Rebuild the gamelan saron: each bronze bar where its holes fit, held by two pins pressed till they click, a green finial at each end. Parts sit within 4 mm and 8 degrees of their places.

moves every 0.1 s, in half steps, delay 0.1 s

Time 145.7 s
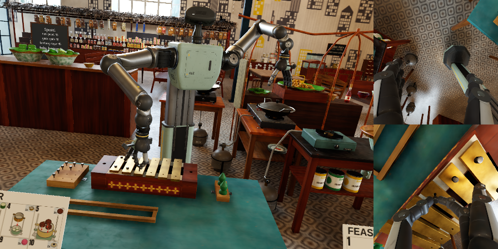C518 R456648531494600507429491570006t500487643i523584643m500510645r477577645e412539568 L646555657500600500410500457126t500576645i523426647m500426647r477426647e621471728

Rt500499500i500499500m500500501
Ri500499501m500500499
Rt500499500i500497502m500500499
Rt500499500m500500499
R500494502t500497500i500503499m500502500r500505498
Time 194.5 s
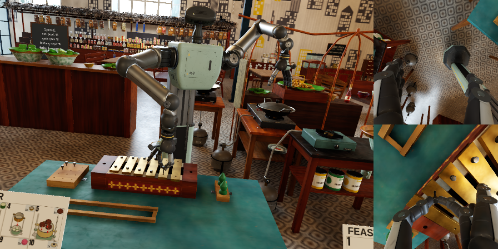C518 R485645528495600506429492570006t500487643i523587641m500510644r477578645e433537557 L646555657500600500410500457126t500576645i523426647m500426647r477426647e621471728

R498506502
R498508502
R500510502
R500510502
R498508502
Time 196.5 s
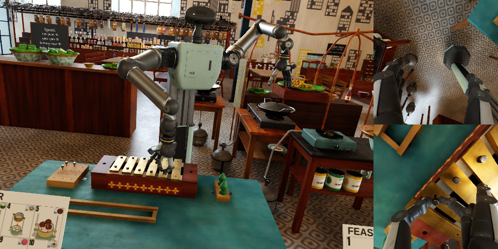C518 R485650528495600506429492570012t500484643i523587641m500513645r477578645e435540556 L646555657500600500410500457126t500576645i523426647m500426647r477426647e621471728

R487462513t500501500
R478474522t500499501i500506496m500502501r500510495
R482496519498500500500t500498501i500508494m500503501r500516491
R493514507m500504501r500516490
R498524500t500498501i500507495r500513491
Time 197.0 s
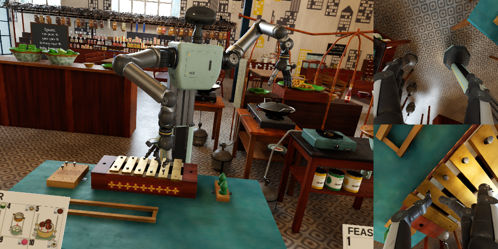C518 R482643531495600505429493570014t500483644i523591639m500514646r477586641e429536558 L646555657500600500410500457126t500576645i523426647m500426647r477426647e621471728

R500526498t500498501i500509492r500510492
R498530502t500496502
R498532504t500494503
R496524504t500493503i500503498
Ri500501500
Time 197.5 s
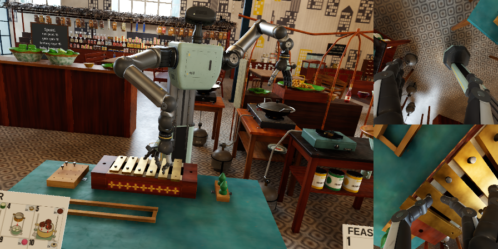C518 R482648530495600504429494570015t500485643i523600630m500517646r477601630e430539558 L646555657500600500410500457126t500576645i523426647m500426647r477426647e621471728

Rt500491504
Rt500490504i500499501
R494508503t500487504m500503500
R490492505t500486504
R477474508t500486504
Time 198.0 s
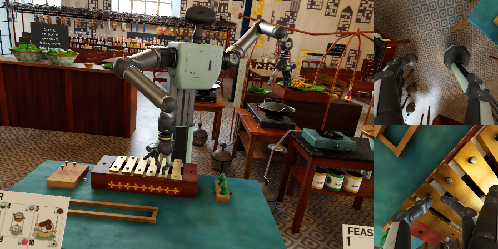C518 R482648531496600504429494570016t500484643i523602630m500518646r477601630e430539558 L646555657500600500410500457126t500576645i523426647m500426647r477426647e621471728

R449468514t500492502
R418476523t500502499i500501499r500501500e435478531
R401488530t500506498
R399496530502500500500
R397502528
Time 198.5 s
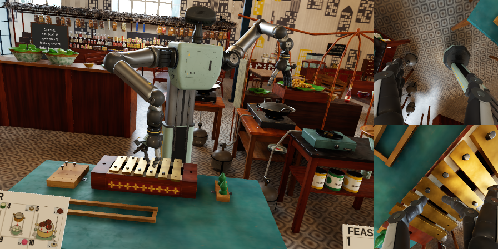C518 R466643535495600505429493570028t500474646i523602630m500520646r477603629e415535565 L646555657500600500410500457126t500576645i523426647m500426647r477426647e621471728

R399504528502500502500
R401506528
R399508528
R399510530r500500499
R401510530
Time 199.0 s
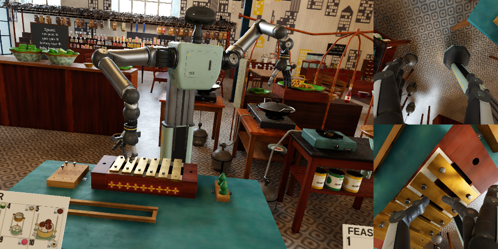C518 R438644542495600506429492570025t500478645i523601630m500520646r477602630e397534581 L646555657500600500410500457126t500576645i523426647m500426647r477426647e621471728

R401510530500500502500r500501499
R401512528
R401514528
R401514528
R403514528
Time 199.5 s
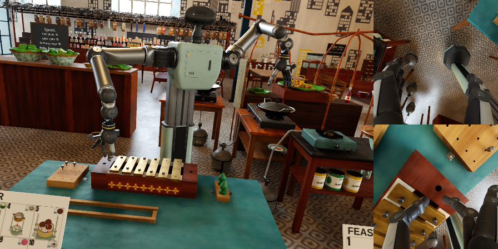C518 R410648550494600506429491570025t500478645i523601630m500520646r477603629e386533597 L645555657500600500410500457126t500576645i523426647m500426647r477426647e621471728

R401516530502500502500
R403518528
R405520528e490502525
R405524528e495504518
R412528525e499504508
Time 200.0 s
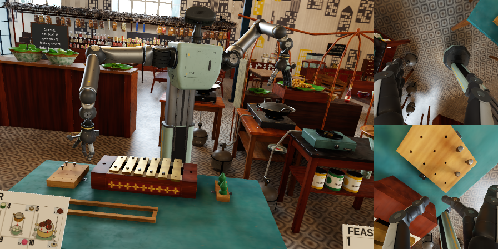C518 R383653557493600507429490570025t500478645i523601630m500520646r477603629e382532606 L645555657500600500410500457126t500576645i523426647m500426647r477426647e621471728

R430534520e503502486
R455538514e510504475
R479536508
R496530504
R502518502
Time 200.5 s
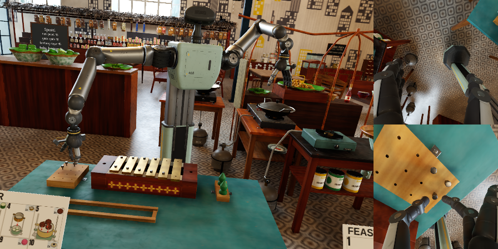C518 R367663561494600507429490570025t500478645i523601630m500520646r477603629e383533602 L645554657500600500410500457126t500576645i523426647m500426647r477426647e621471728

hold
R500498504
hold
Rt500502500m500499500
Rt500505500m500496500
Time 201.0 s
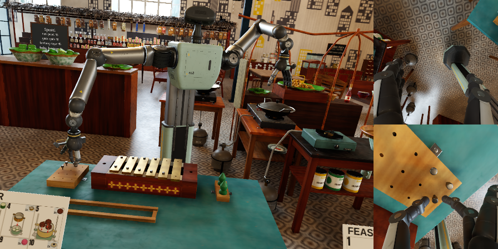C518 R367666561493600507429490570025t500478645i523601630m500520646r477603629e384534600 L645555657500600500410500457126t500576645i523426647m500426647r477426647e621471728

R504498500t500506498i500500499m500491497r500498502
R504498502t500501500i500501499m500500501r500499500
Rt500502500m500499501
Rt500503501i500503497m500499502r500501499
Rm500496501
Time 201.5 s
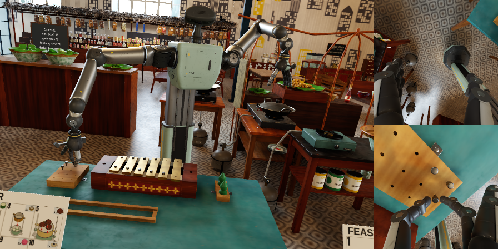C518 R367666561493600507429490570017t500482644i523600632m500516646r477601630e384534600 L645555657500600500410500457126t500576645i523426647m500426647r477426647e621471728

Rt500504500m500495500
Rt500505500m500494500
Rt500505500m500494499
Rt500510496i500502498m500483492r500497503
Rt500520489i500499500m500468480r500494505
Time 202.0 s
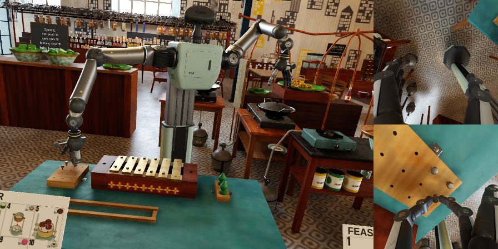C518 R367666561493600507429490570009t500486645i523599632m500513648r477603629e384534600 L645555657500600500410500457126t500576645i523426647m500426647r477426647e621471728

Rt500529482i500496503m500457468r500494505
Rt500528483i500495504m500459470r500494505
Ri500496503m500458470r500494505
Ri500498502r500494505
Ri500498501r500493505
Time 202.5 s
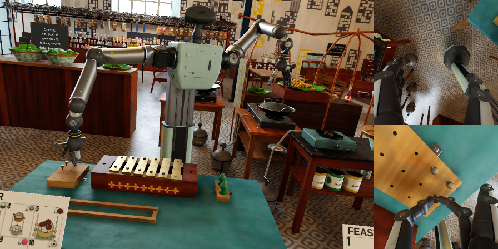C518 R367666561493600507429490570005t500488644i523592638m500511646r477596635e384534600 L645555657500600500410500457126t500576645i523426647m500426647r477426647e621471728

hold
hold
Ri500502499r500497502
hold
hold
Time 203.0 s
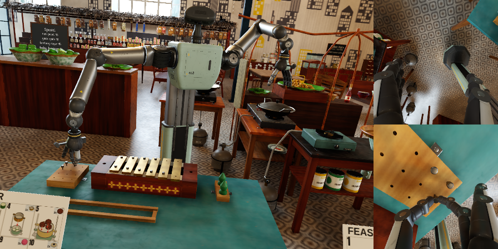C518 R367666561493600507429490570005t500488644i523586642m500511646r477588640e384534600 L645555657500600500410500457126t500576645i523426647m500426647r477426647e621471728

R502476502
R504452502
R518440505
R538436505
R562438503
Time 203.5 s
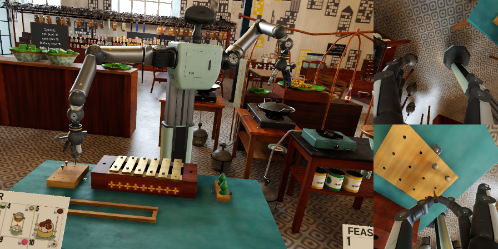C518 R370656561493600507429491570005t500488644i523589640m500511646r477587641e381531607 L645555657500600500410500457126t500576645i523426647m500426647r477426647e621471728

R584446503
R598456504
R602464504
R602470504
R604474503500500498500
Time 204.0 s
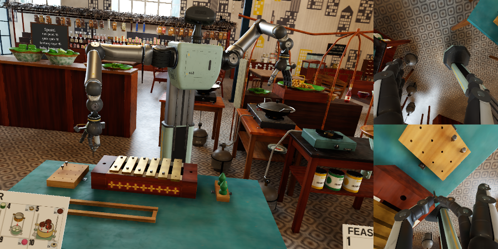C518 R394643562493600506429490570005t500488644i523589640m500511646r477587641e379528613 L646555657500600500410500457126t500576645i523426647m500426647r477426647e621471727

R604478503
R606480505
R606484505
R606484505
R606486505500500498500
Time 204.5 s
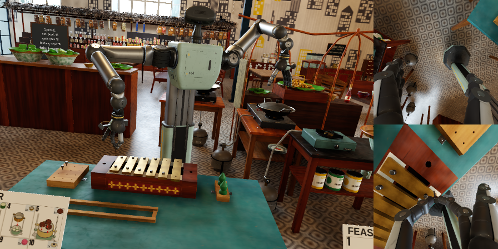C518 R423638563493600506429491570005t500488644i523589640m500511646r477587641e383530604 L646555657500600500410500457126t500576645i523426647m500426647r477426647e621471727

R606488505
R608490505
R606492505
R606494505e561514421
R606496505500500498500e571510422
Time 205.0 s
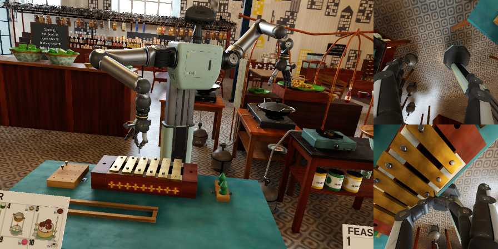C518 R453635564494600506429491570005t500488644i523589640m500511646r477587641e394535585 L646555657500600500410500457126t500576645i523426647m500426647r477426647e621471728

R606498505e578512424
R606504507e586502425
R596510504e592492431
R584516501e589494443
R554524502
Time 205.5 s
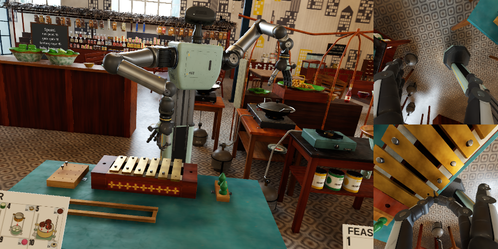C518 R481637564494600506429491570005t500488644i523589640m500511646r477587641e417536565 L646555657500600500410500457126t500576645i523426647m500426647r477426647e621471728

R524526504498500498500
R504516504
hold
hold
hold
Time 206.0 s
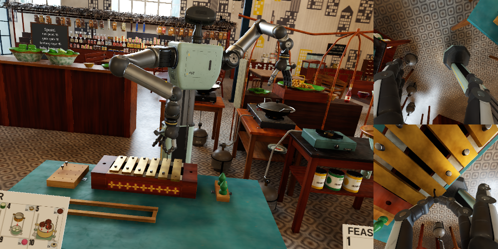C518 R486641565495600506429492570005t500488644i523589640m500511646r477587641e425538560 L646555657500600500410500457126t500576645i523426647m500426647r477426647e621471728

hold
hold
R498500500
hold
hold
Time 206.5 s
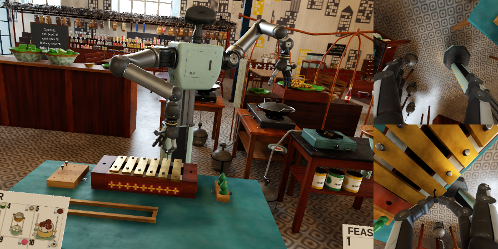C518 R486641565495600506429492570005t500488644i523589640m500511646r477587641e424538560 L646555657500600500410500457126t500576645i523426647m500426647r477426647e621471728

hold
hold
R498500504
R496502506
R496506506
R498510504
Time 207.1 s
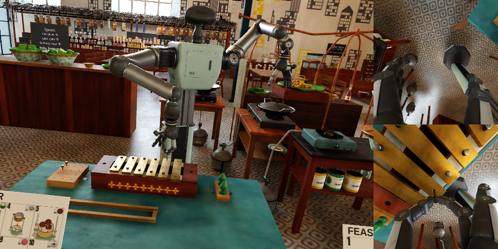C518 R486642565495600506429492570005t500488644i523589640m500511646r477587641e424538561 L646555657500600500410500457126t500576645i523426647m500426647r477426647e621471728

R498512502
R500508500
R500504500
hold
hold
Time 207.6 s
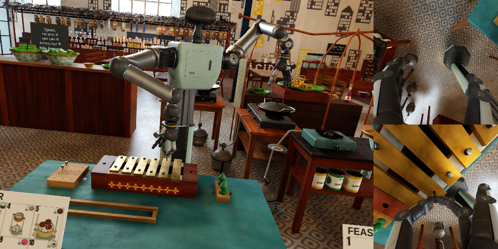C518 R486644565495600506429492570005t500488644i523589640m500511646r477587641e425539561 L646555657500600500410500457126t500576645i523426647m500426647r477426647e621471728

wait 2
R498500502
R498502502
R498506500
R498510500
R498512502
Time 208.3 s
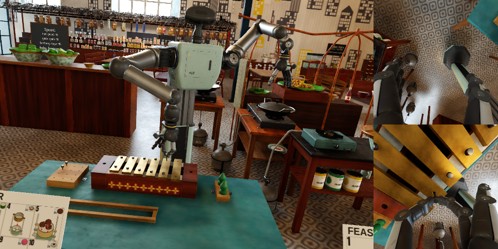C518 R485645565495600506429492570005t500488644i523589640m500511646r477587641e425540561 L646555657500600500410500457126t500576645i523426647m500426647r477426647e621471728

R500510502
R498508502
R498504502
hold
hold
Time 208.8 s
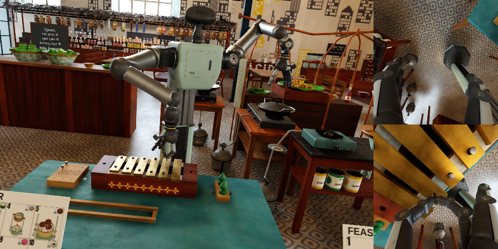C518 R486647565495600506429492570005t500488644i523589640m500511646r477587641e425541561 L646555657500600500410500457126t500576645i523426647m500426647r477426647e621471728

R498508502
R498514502t500520490m500466479
Rt500507497m500487495
Rt500499500m500500501
hold
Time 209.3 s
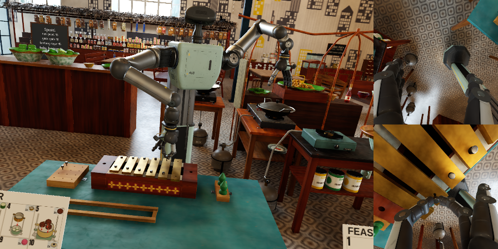C518 R486648565495600505429493570007t500488644i523589640m500512647r477587641e425541560 L646555657500600500410500457126t500576645i523426647m500426647r477426647e621471728

Rt500499500m500500499
Rt500499500m500500499
Rt500497500m500502499
Rt500496500m500504500
R498500502t500496500
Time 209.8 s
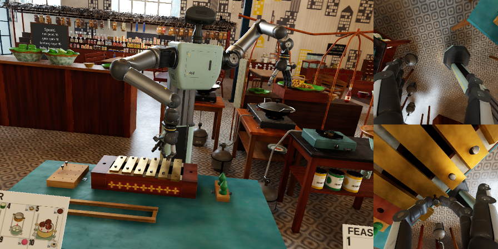C518 R486649565495600506429492570012t500484644i523589640m500514647r477587641e426542561 L646555657500600500410500457126t500576645i523426647m500426647r477426647e621471728

Rm500502500
R500496500
R500478502t500500501i500505497m500501500r500505496
R498460504i500506496r500508494
R487462513t500500501i500506496r500512491
